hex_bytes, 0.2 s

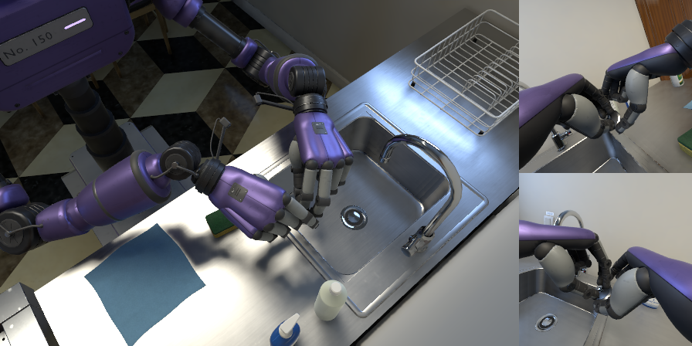R 79 941 441, 63 78 1, 58 -46 -67, 37, tips 27 38 218, 26 124 220, 11 78 110, -17 74 98, -39 73 89. L 89 929 461, -11 78 -62, -28 57 77, 16, tips 26 -60 218, 42 -102 220, 11 -103 219, -18 -75 98, -39 -74 89. Camera 1232, -2 85 52, 100 3 0

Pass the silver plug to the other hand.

800800800800800800DE57F48047F78008008008008008007F680F7F6800800800800800800800800800E098008008007FF7E57FF80080080080481281F80480C822
